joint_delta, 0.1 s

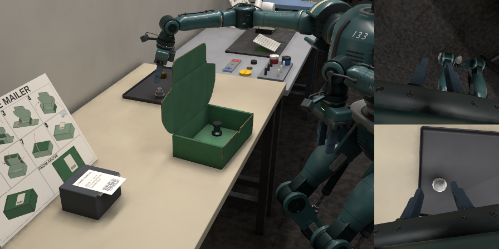R joints 87 49 -87 55 83 -77 27, 615 -453 91, 22 -7 -97, -35 -94 -2, 55. L joints 88 73 -79 132 95 -97 58, 333 276 143, 1 0 -100, -1 -100 0, 34. Torso joints 336. Base. Camera 973 1184 752, -25 -85 -46, -96 28 -1

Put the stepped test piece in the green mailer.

R449500504495493548499500 B500500500
